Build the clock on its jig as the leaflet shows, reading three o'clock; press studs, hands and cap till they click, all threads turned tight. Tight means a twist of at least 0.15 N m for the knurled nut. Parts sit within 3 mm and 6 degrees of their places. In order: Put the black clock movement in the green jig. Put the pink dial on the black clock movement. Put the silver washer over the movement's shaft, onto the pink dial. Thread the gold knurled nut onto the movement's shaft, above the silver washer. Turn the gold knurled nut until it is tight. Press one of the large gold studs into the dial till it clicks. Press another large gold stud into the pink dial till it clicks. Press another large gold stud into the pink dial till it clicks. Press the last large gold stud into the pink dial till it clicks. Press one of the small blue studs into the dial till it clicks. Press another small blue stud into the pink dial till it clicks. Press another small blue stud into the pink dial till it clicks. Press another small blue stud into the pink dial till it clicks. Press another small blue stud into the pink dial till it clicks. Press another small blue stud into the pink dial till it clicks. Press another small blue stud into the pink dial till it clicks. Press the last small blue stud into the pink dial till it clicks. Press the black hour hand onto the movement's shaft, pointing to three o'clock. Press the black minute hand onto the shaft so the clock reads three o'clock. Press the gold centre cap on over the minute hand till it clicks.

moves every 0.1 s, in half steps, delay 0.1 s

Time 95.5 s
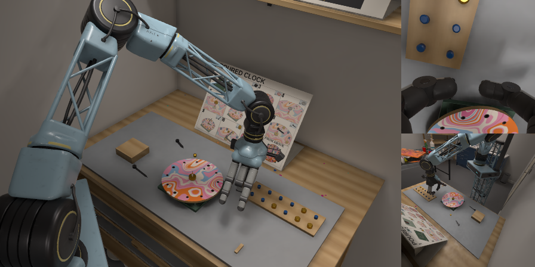C536 R543708464494599489457487411026t500474658i530625656m500523660r470619662e450578468

R601500464501490498500e582520485
R601500464501490498500e582522483
R602500467501490498500e580524481
R602502467502490497500e579526479
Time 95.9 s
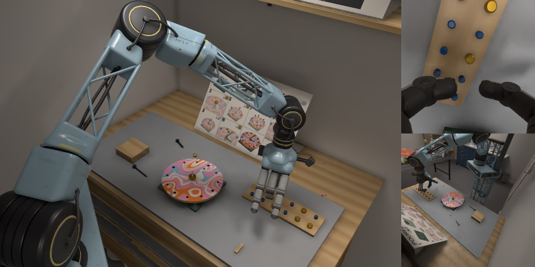C536 R565708457495599488464487408026t500474658i530625656m500523660r470619662e467582465

R594508467502492497500e578530478
R585520470501492498500
R558526481
R531530490
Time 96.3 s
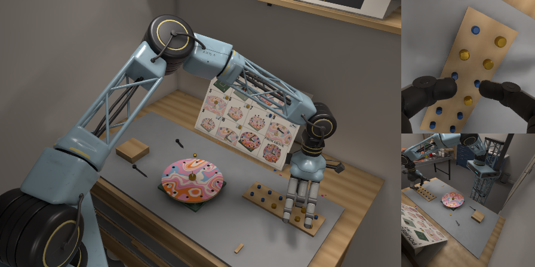C536 R584710450496599489470488405026t500474658i530625656m500523660r470619662e484589461

R509520497
R501508498501500498500
hold
hold
